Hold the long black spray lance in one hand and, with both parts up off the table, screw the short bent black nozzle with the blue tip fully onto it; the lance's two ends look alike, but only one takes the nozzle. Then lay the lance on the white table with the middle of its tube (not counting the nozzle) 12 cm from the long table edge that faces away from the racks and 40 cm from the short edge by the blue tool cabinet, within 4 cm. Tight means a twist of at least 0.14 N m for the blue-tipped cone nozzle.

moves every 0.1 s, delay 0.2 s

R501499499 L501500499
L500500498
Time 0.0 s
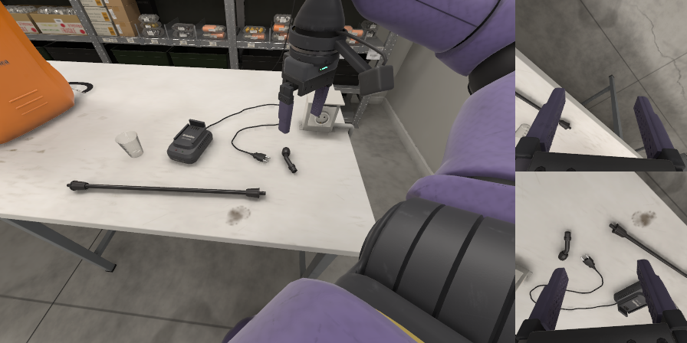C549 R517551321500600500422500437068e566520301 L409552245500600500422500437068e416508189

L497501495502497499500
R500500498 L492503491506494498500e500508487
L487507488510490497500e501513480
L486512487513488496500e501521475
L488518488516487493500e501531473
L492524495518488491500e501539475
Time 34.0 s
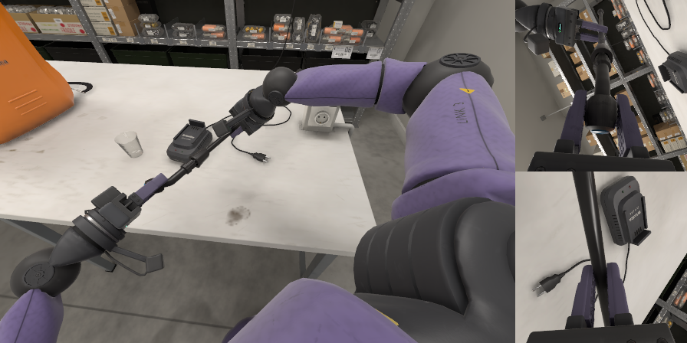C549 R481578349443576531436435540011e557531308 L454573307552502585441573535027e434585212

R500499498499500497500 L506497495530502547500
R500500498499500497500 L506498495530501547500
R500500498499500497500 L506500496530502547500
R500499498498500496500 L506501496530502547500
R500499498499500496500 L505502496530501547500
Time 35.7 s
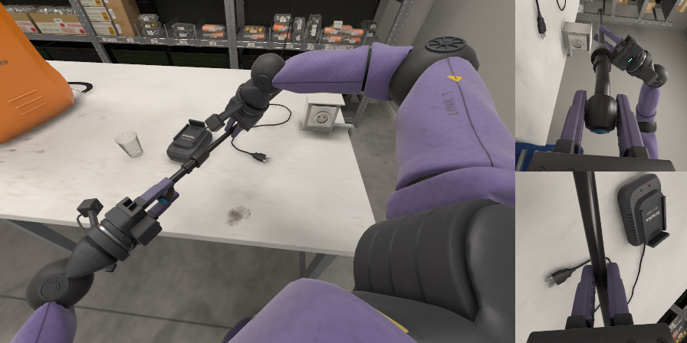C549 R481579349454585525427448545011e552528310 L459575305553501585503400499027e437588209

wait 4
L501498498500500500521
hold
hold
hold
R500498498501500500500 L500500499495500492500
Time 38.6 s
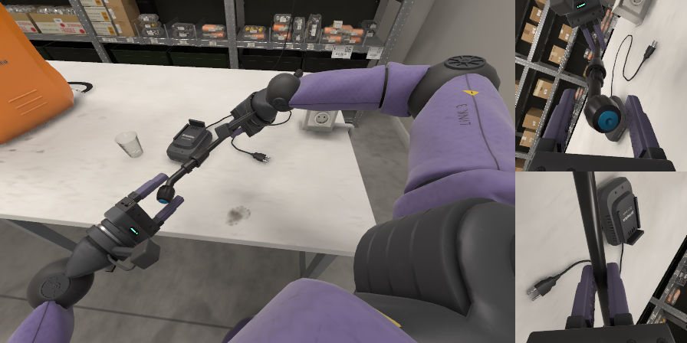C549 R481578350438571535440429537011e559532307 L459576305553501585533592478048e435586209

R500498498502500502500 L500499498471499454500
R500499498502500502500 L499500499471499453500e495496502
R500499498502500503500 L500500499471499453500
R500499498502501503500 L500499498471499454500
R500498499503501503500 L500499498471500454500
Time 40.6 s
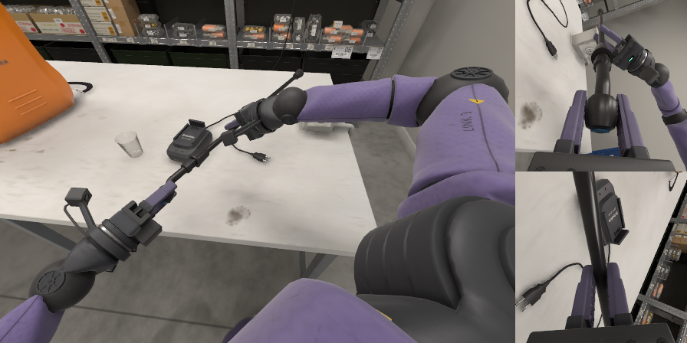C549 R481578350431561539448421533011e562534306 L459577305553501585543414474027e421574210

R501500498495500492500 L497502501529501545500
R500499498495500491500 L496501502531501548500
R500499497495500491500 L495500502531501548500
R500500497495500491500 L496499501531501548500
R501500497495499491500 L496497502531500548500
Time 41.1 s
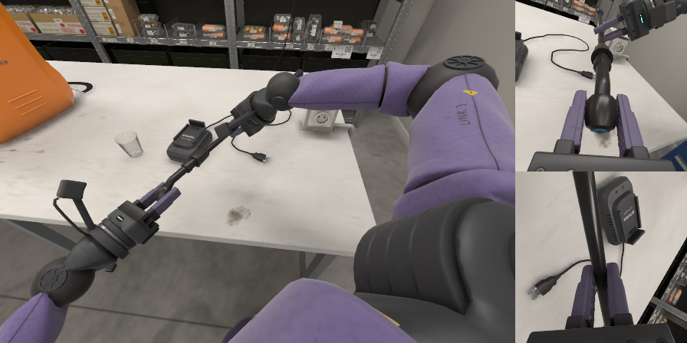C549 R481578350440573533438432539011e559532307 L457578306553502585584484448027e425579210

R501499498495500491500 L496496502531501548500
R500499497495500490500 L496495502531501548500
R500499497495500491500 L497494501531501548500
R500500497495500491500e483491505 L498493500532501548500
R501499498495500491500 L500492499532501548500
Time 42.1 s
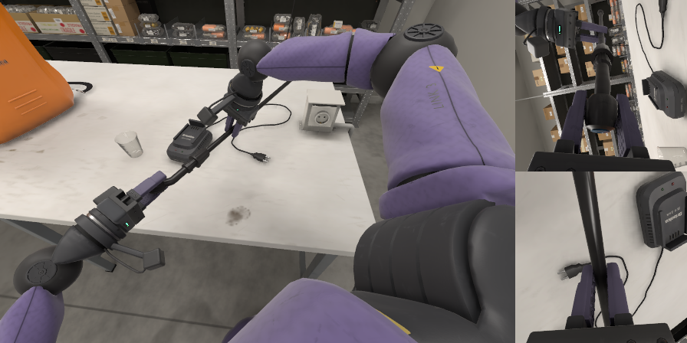C549 R482578349469594515420466549011e545525312 L454574308553502585462590521027e433585212

R500500497495500491500 L506495495531501548500
R501500497495500491500 L506497495531502548500
R501499498495500490500 L506498496531502548500
R500499498495500491500 L506499496531502548500
R500499497496500491500 L506500495530502547500
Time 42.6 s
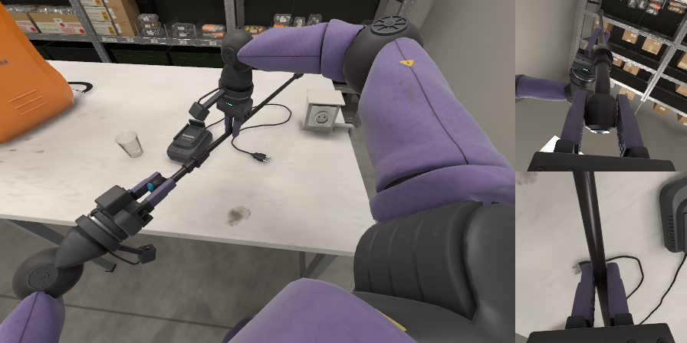C549 R482579348485599504416485552011e536524313 L457572307552502585415503552027e434585212

R501499497496500491500 L506501495528502545500
R501499498496500493500 L505502496524502539500
R501499498497500494500 L504502497520502532500
R501499497498500495500 L503502497516501524500
R501499497498500496500 L502501497512501519500
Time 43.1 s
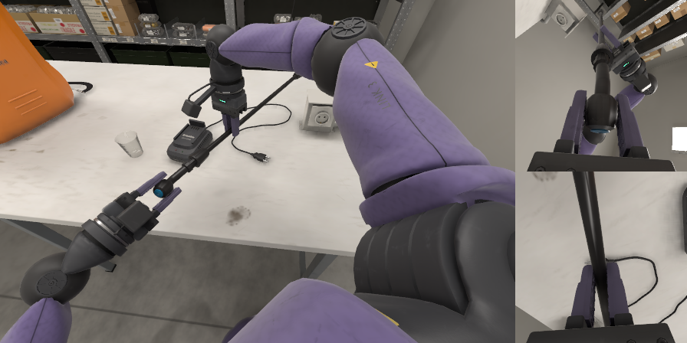C549 R483579348500600495415503552011e526524314 L459573306552501585449420533028e435587211

R501499497498500497500 L501500498511501517500
R501499497498500497500 L501501498511501517500
R501499497498500496500 L501501498510501516500
R501499497499500496500 L501500498510501515500
R501499497499500497500 L501500498510501515500
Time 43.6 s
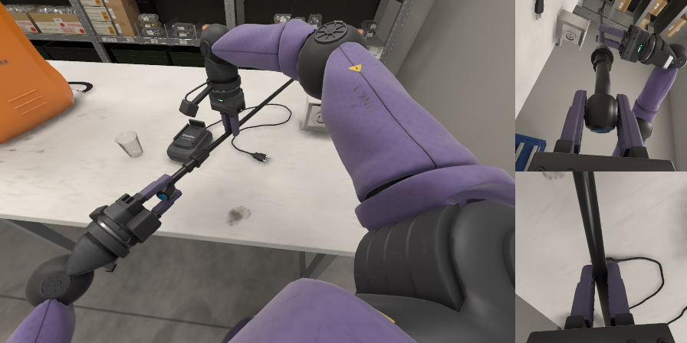C549 R483579348506599492415510552012e522525313 L460574305553502585481403514027e436587210

R501499497498500497500 L501500498510501514500
L501499498507500508500
hold
hold
hold
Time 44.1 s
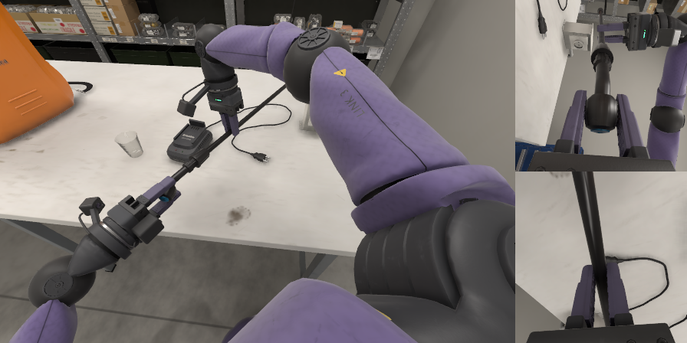C549 R483579348511599489416515551011e517526313 L460575305553502585504400500027e436587210

L500498498501500499520
hold
hold
R501499497
hold
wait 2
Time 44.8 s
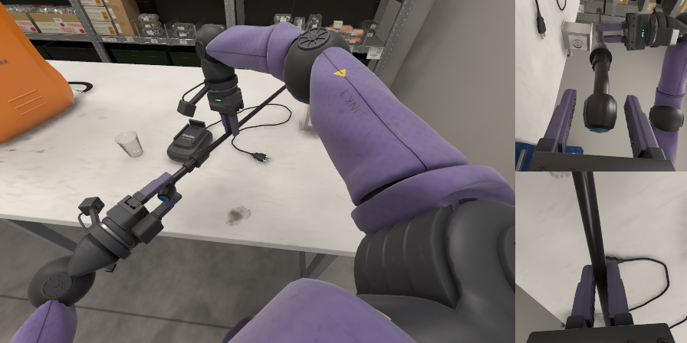C549 R483579348511599489416515552011e518526313 L460575305553501585503400500047e437587210

L497498492
L491495483
R503499497501497500500 L486487476
R506499498501494500500 L483478473500499500500
R509499498501490501500 L485470474500498500500
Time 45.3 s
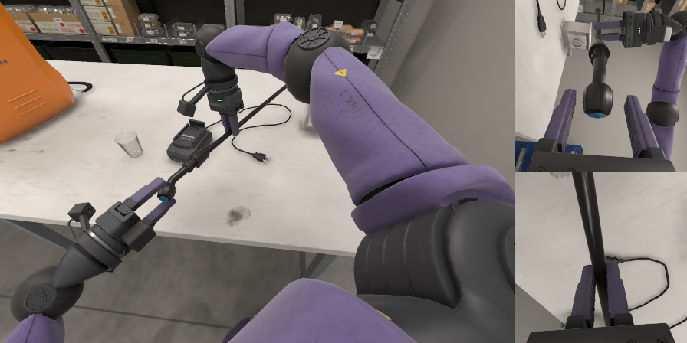C549 R483579348511599489415515551011e518526313 L457573301553501585503400500047e435587206

R510499497501487501500 L488463479500498500500
R511499494501483501500 L491460485501498500500
R512500492501480501500e514495501 L494460489
R512501490501478501500e516495500 L497462492500499500500
R513501489500477501500e518497499 L498466495500498500500
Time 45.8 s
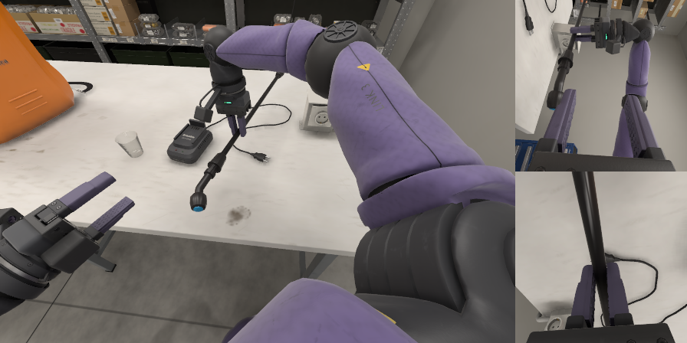C549 R488579347512599494405513528011e525525314 L450556290550501587503400500047e427580198

R513501488500477502500 L499470496
R512502488500477502500 L499473497
R512503487500476501500 L499478498
R512502487500476501500 L500482498501499500500
R511503488500476502500 L500487498
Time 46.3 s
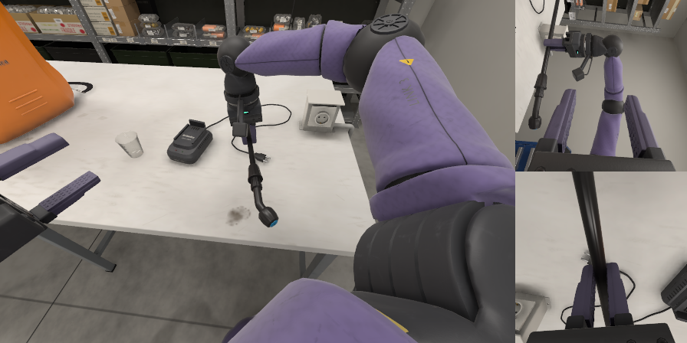C549 R495581341510600500403510478011e539524313 L449538288548502588503400500047e418571203

R511504488499476502500
R512505487499476501500
R512505487499477501500e514502496
R511506487499477501500e513503496
R510507487499476501500e513505496
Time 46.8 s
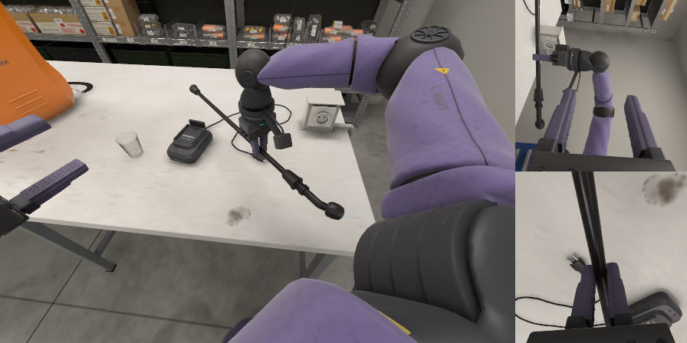C549 R501584336506600503421506439011e547526312 L449535288547501588504400500047e417570204

R511509487498476501500e512506496
R511510487498477501500e511506496
R510512487499478501500e510506496
R510515488499479501500e508508497
R509519489499481501500e507512498
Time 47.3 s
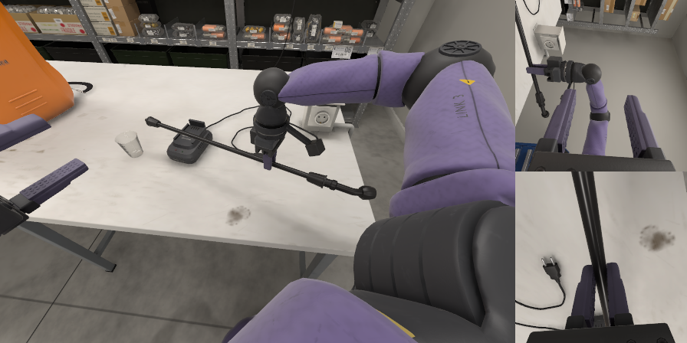C549 R506589330502600502457502410011e556529309 L449535288547501588503400500047e417570204

R508525490499483500500
R506529492499488500500
R503531495500493500500
R502529497500497500500
R501525498500499500500
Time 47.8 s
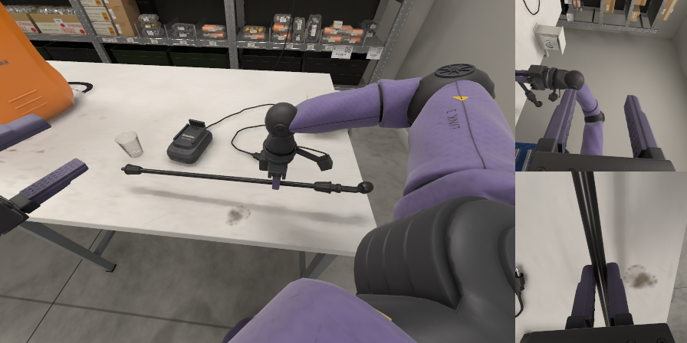C549 R510603325501600500487500401011e559534307 L448535288547501588504400500047e417570204

R500521498
R500518499
R500513499
R500509498
R500505498
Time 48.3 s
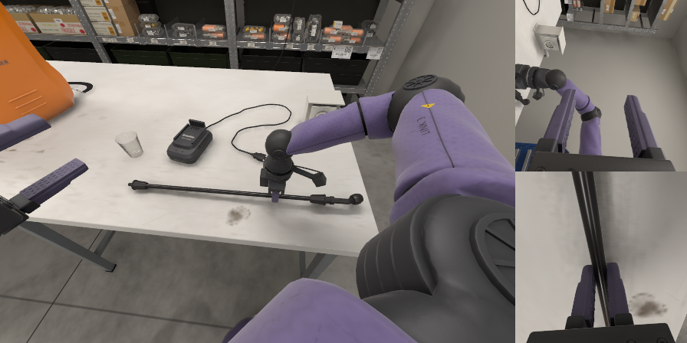C549 R510617325501600500489500401011e555538310 L449535288547501588503400500047e417570204

hold
hold
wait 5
R500499499500501500500
hold
hold
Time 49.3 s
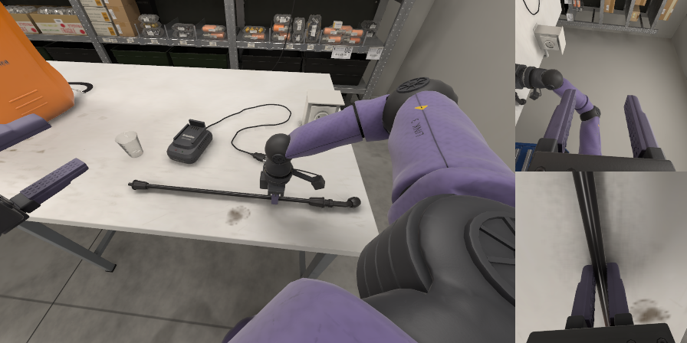C549 R510618325501600500489500401011e554539310 L448535289547501588503400500047e417570204

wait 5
R500499498500500500529
hold
hold
hold
L500500499
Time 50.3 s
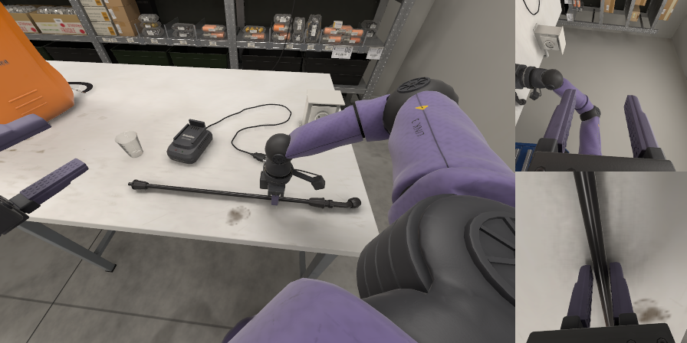C549 R510618325501600500488500401024e555539310 L449535288547501588503400500047e417570204

hold
R500499499
R500494499500499500500
R500486498e504500498
R501477498
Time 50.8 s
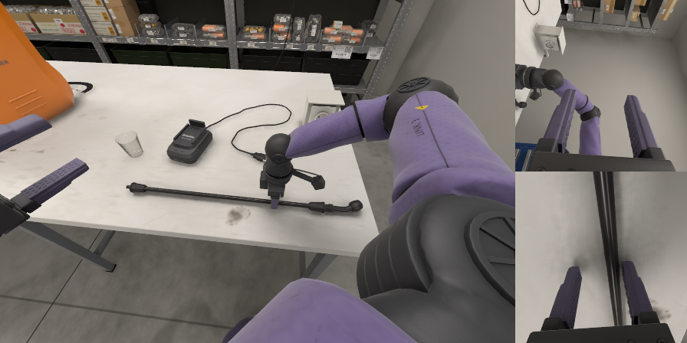C549 R510617325501600500488500401040e555539310 L448535289547501588503400500047e417570204

R501470499
R500466499
R500465498
R500467498
R500470499
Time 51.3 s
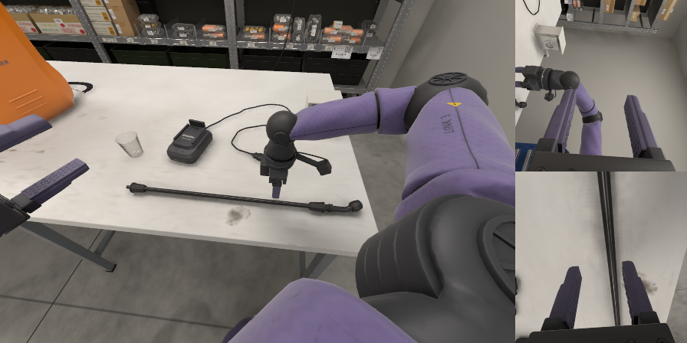C549 R510603325500600500489500401040e560536307 L448535289547501588503400500047e417570204

R500474499
R500478498
R500486498
R500494499
hold
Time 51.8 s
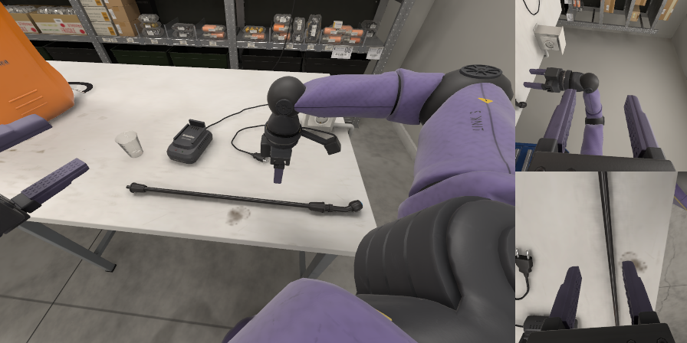C549 R510589325501600500489500401040e562534306 L448535289547501588503400500047e417570204

hold
hold
hold
hold
hold
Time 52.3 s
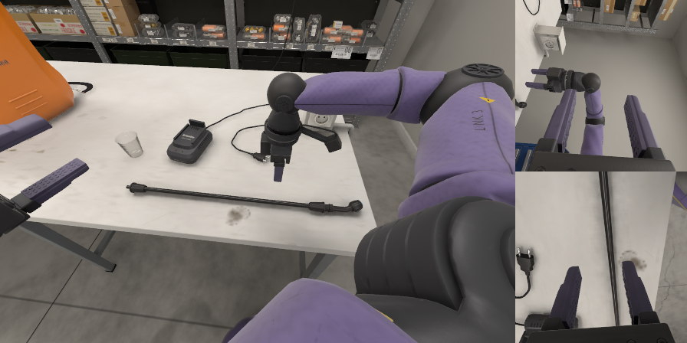C549 R510588325501600500489500401040e562533306 L448535289547501588503400500047e417570204

hold
hold
hold
hold
hold
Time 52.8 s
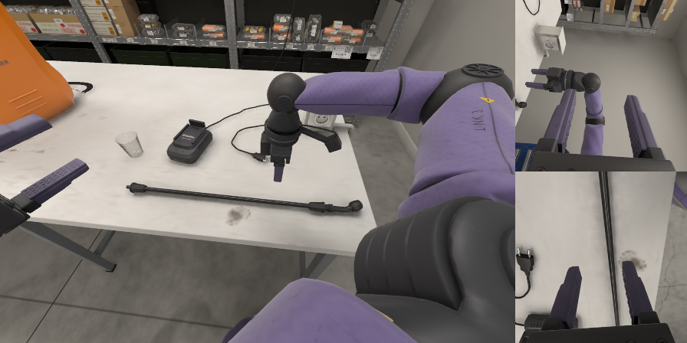C549 R510588325501600500489500401040e562533306 L448535289547501588503400500047e417570204

done
